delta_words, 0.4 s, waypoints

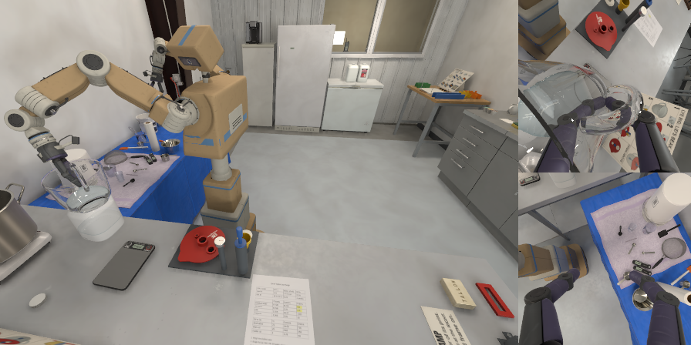R -660 359 1394, -22 92 -32, -83 0 56, 75, tips 0 -46 146, 0 45 147. L -625 435 597, 44 87 -22, 44 -42 -79, 0, tips 0 7 146, 0 -8 146. Base. Camera 807, -1 56 83, 100 1 0

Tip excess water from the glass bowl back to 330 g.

R right 0 close 1t500500500i500500500 L left 1 up 4 away 1 tipaway 1 tipleft 1 open 1t500477486i500530480
